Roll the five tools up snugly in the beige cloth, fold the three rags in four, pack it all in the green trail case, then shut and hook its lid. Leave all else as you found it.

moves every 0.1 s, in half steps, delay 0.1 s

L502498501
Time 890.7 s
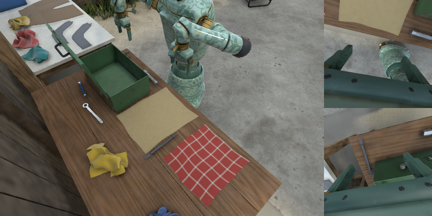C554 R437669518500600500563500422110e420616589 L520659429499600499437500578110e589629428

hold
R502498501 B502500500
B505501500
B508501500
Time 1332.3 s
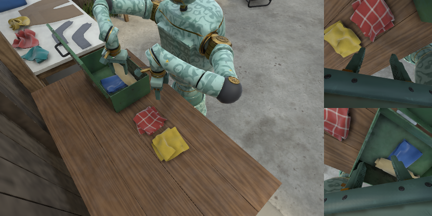C554 R444661420501600501402500518058e423607492 L494664389500600500514500599056e555617351

R525510437497538501500 L502528514500466500500
R525512438497538501500 L499532515500466500500
R525514438499538502500 L498534517499468502500
R525522438499536502500 L496536516499468502500
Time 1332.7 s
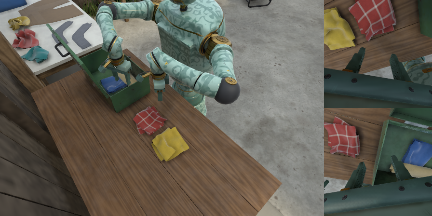C554 R449664406500600500411500545058e430609478 L494671393500600500488500599056e554618351

R526530439497534501500 L495538515500466500500
R526546439497532501500 L495540515500468500500
R525560441497532501500 L493540514500470500500
R522570448497532501500 L489544517500474500500
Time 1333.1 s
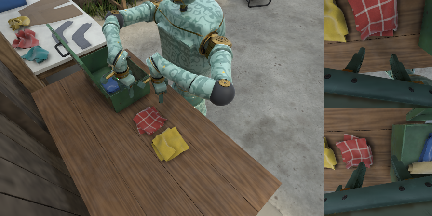C554 R455672393500600500425500566058e439615466 L492679396500600500465500594056e550621351

R518576460499530502500 L486552520500478500500
R510578476499520502500 L480558521499480502500
R505576489497510501500 L479564523499480502500
R502572496 L478564525501482503500e467546508
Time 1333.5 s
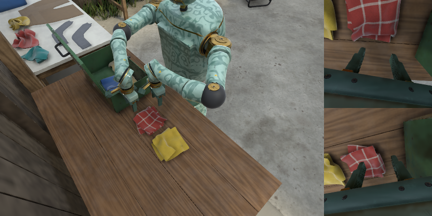C554 R458688386500600500438500579058e448626458 L489691400500600500449501586056e544626352

R501568498 L479560523502484501500e468546511
R503556499500500500500 L483548516499488502500
R502542501 L487536513499490502500
R499522502 L494518508
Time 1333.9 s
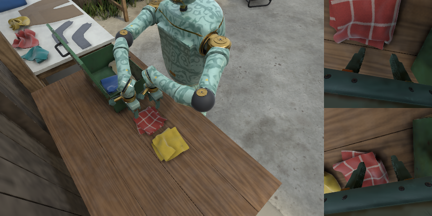C554 R459702386500600500439500579058e449635457 L484703404500600500440500580056e536634354

R500508500
hold
R502498501
R502498501498500499497 L500500500
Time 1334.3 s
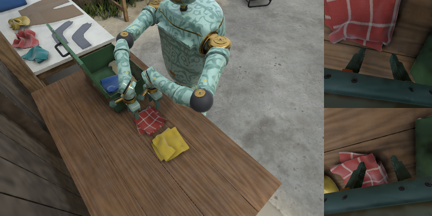C554 R459704386500600500439500579058e449637457 L484705404500600500439500579056e535636355

R504500496496500498500 L502506496
R508504488493500496500 L506510492
R513510484492500494500 L508516488
R512516486490500493500 L508522488
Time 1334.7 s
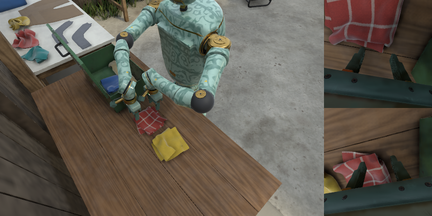C554 R460705384502600496439504579055e449637457 L484706403500600500439500579056e536637355

R507524490492500494500 L505526494
R504530497496500496500 L503524499
R502530501496500498500 L502520501
R500524500 L500514500
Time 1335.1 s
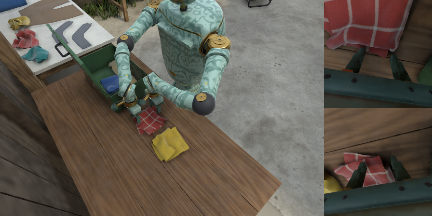C554 R461710382506599492439510579055e449642457 L485712402500600500439500579056e538640354

R500512500 L499508502
hold
hold
L502498501
hold
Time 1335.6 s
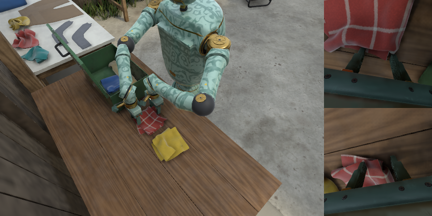C554 R461713382506599491439511579055e449644458 L485713402500600500439500579056e538642355

hold
hold
R500500500
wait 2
R502498501
hold
R500500500 L500500500
R500502500 L500502500
R502504501 L502504501
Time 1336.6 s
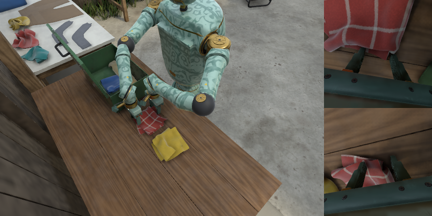C554 R461713382506599491439511579055e450644458 L485713402500600500439500579056e538641354

R502504501 L502504501
R503504499500500500494 L503504499500500500493
R504502496 L504504497
R505500494500500500493 L507504495501500498487
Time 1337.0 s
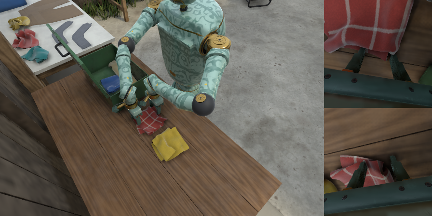C554 R461714382506599491439511579049e450645457 L485714402500600500439500579054e538642354

R505500494 L507504495
R505500494500500500492 L505504494500500500493
R505502494 L506504492
R505504494500500500493 L508504493502500501493
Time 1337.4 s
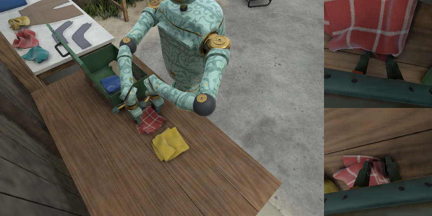C554 R462714380506599491439511579034e452645456 L486714401500600499439501579034e539642354

R506504492 L508504493
R505504491500500500493 L507504495501500498493
R506506492 L508504493
R505504494499500502493 L506504492500500500493
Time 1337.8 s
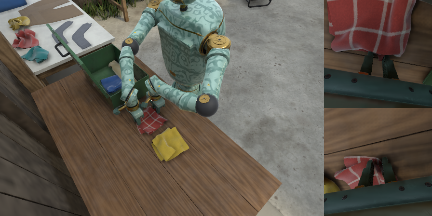C554 R464715379507599492439511579021e456645454 L487714399500600500439500579020e541642353

R505504494 L506504492
R504504493500500500493 L507504495503500499493
R506504492500500500493 L508504493501500498493
hold
